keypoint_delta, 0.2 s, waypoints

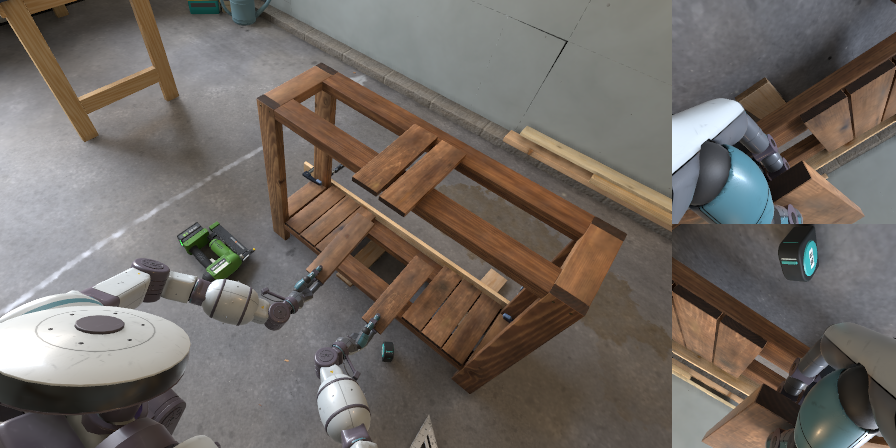R 225 1319 546, 62 -38 69, 26 92 29, 13, tips 22 39 153, 31 72 154, 6 73 154. L 12 1317 738, 61 -39 69, -27 -92 -29, 13, tips 22 -39 153, 29 -72 154, 6 -72 154. Base. Camera 1585, 5 80 59, 100 -6 0

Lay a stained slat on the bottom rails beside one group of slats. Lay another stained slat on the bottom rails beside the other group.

R524533525503517507496493499t501531488i499483494m500491497 L523533526506517505498493496t502468488i500516494m501509497
